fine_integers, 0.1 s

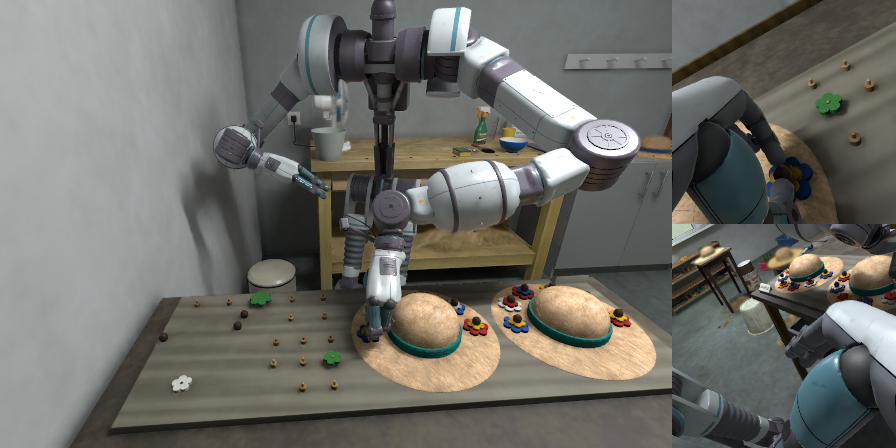R 222 -175 202, -69 37 -62, 51 86 -4, 119, tips 21 -14 152, 30 130 154, 6 130 155. L 620 126 35, 9 -11 -99, -93 -35 -4, 7, tips 23 -38 133, 26 -76 136, 9 -56 79. Base. Camera 1189 247 541, -86 -30 -41, -32 95 -1
22245,-17458,20224,-6139,-21653,-2373,11900,2128,-1358,15191,2992,12959,15360,576,13027,15451,61967,12592,3528,25402,-17602,2082,737,2347,-3797,13263,2641,-7573,13553,890,-5575,7869,0,0,0

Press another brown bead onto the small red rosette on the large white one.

22235,-17460,20200,-6139,-21650,-2373,11900,2125,-1353,15192,2996,12954,15362,572,13023,15453,61945,12595,3473,25400,-17599,2073,1433,2354,-3375,13272,2561,-8251,13456,890,-5361,8805,2,-4,0
